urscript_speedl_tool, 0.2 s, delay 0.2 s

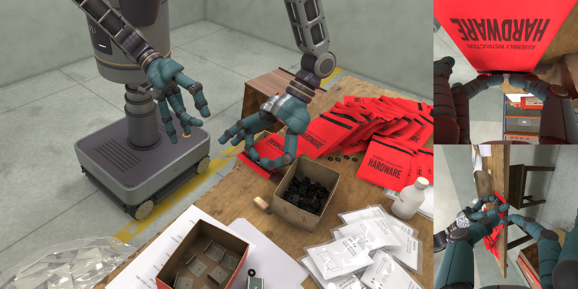R -26 603 851, 69 47 -55, -37 88 30, 29, tips 0 -30 232, 37 164 207, 0 28 235, -37 164 206. L 166 675 713, -43 84 -34, 65 2 -76, 9, tips 0 22 208, 37 -132 229, 0 -16 211, -37 -132 229. Camera 691, 3 65 76, 100 -5 0

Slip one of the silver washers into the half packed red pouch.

speedl(in_tool([-0.001, 0.000, 0.000, 0.00, 0.00, 0.00]), a=5) # right
rq_move(218) # right
set_thumb([0.000, 0.000, 0.000]) # right
set_index([0.000, 0.000, 0.000]) # right
set_middle([0.000, 0.000, 0.000]) # right
set_ring([0.000, 0.000, 0.000]) # right
speedl(in_tool([0.001, 0.000, -0.001, 0.00, 0.00, 0.00]), a=5) # left
rq_move(255) # left
set_thumb([0.000, 0.000, 0.000]) # left
set_index([0.000, 0.000, 0.000]) # left
set_middle([0.000, 0.000, 0.000]) # left
set_ring([0.000, 0.000, 0.000]) # left
